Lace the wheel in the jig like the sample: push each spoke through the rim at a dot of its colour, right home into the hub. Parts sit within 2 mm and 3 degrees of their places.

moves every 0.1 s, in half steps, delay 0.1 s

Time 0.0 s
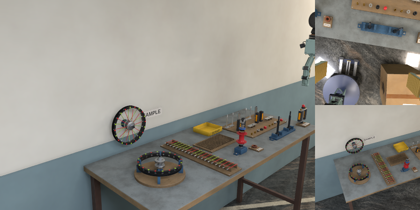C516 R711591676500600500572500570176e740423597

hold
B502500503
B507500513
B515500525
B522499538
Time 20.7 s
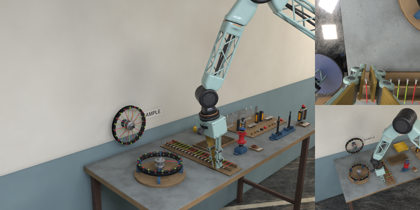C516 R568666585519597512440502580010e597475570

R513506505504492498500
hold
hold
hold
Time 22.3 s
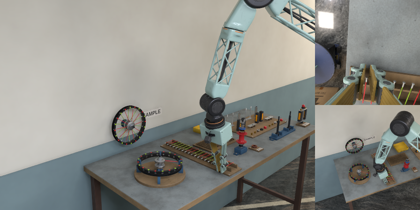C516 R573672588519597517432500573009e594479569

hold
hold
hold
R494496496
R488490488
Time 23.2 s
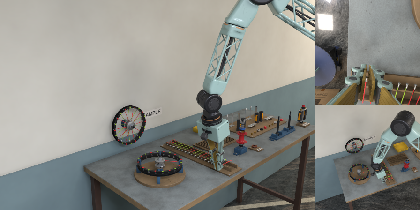C516 R568667584519597517436499577005e596476566

R475484517496566506500
R476488525495580507500
R477490531495586507500
R475492536495588507500
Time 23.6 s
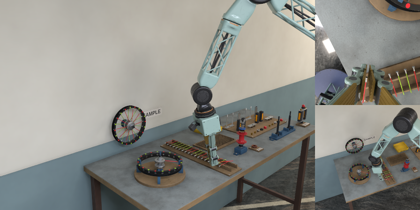C516 R563663587521598505482499598005e598475573

R476494538495590507500
R477496540494588505500
R478496542494588505500
R478498542493588503500
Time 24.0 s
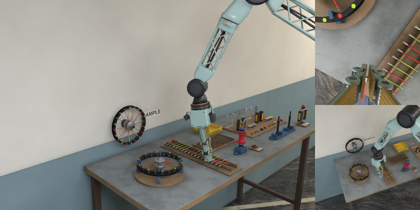C516 R558661595515598489547502588005e600475588

R479498544492588502500
R477500544492586502500
R476500543490586503500
R476502543490586503500
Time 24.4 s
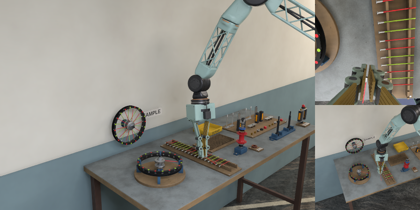C516 R553661605504597477592506540005e604476602

R476504543487586502500
R476506543487586500500
R476508543485586501500
R475512541485584501500
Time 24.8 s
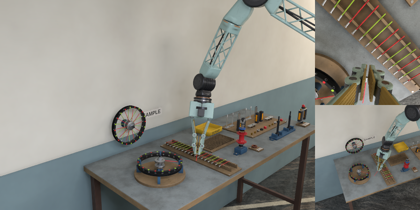C516 R548662614487595471597505475005e608477613

R475518536486576502500
R475522532487564502500
R478522524492542502500
R483522515496520502500
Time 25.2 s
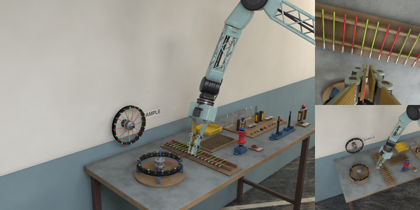C516 R542666622472592472570500429005e609480621

R489514505
R496504502
hold
hold
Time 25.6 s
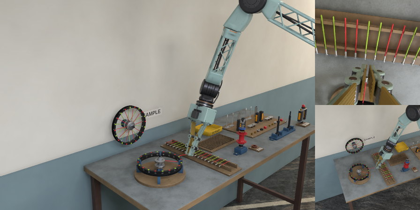C516 R540668623470591473567500426005e608483623

R498500496
R496498495
R492498493
R490498489
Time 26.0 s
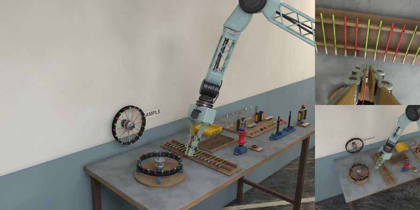C516 R540668622470592473567500426005e608483622

R484496485
R479494479
R472494474
R468494471
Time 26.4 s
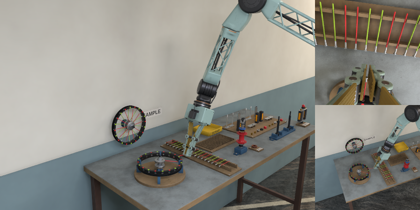C516 R536667619470592473567500426005e607483619

R467492469
R468492471499500503500
R472494474
R476496478
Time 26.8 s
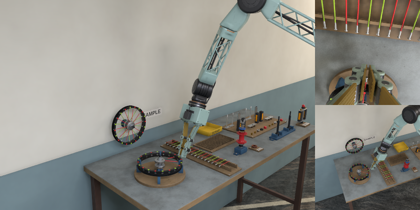C516 R529666612470592473567500426005e604483613

R482496486
R487496491
R491498491
R494498492
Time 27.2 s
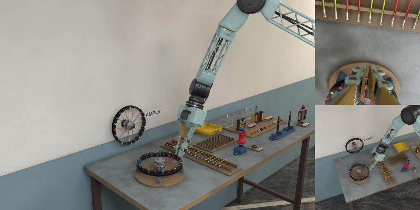C516 R525665609470591473567500426005e602484610

R492498493
R491498491
hold
hold
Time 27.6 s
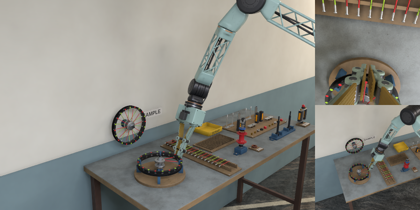C516 R524665607470591473567500426005e602484609

R500500500
hold
R500500500499500498510
R500500500500500500504
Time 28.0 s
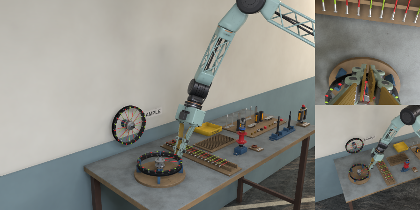C516 R524665607470591472567500426005e601484609

hold
hold
hold
hold
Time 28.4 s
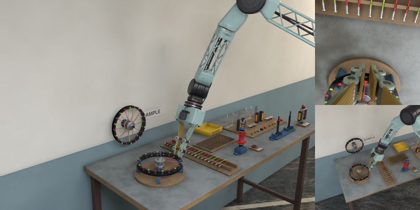C516 R524665607470591472567500426010e601484609

R501500502
R505502506
R510502511
R508502507
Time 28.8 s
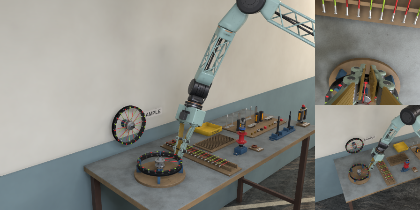C516 R524665608470591472567500426010e602484609

hold
hold
R500500500502500499490
hold
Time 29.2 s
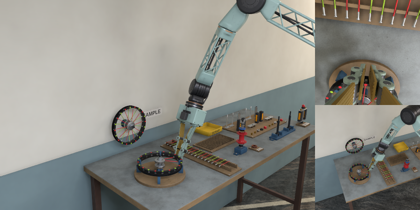C516 R525665609470591472567500426010e602484610

hold
hold
hold
R496498495
R491498491
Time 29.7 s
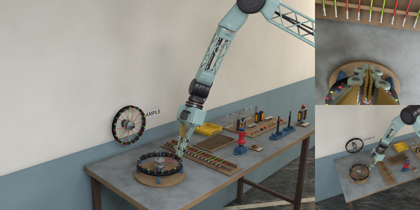C516 R525665609470592473567500426000e602484610

R492498493
R496500495
hold
hold
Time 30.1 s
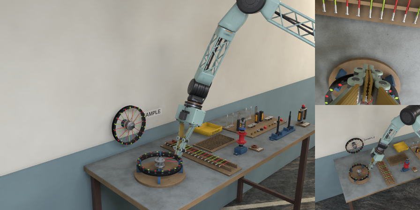C516 R524665608470592473567500426000e601484608

R505492506
R515486513
R522486509500492500500
R527492500504482500510
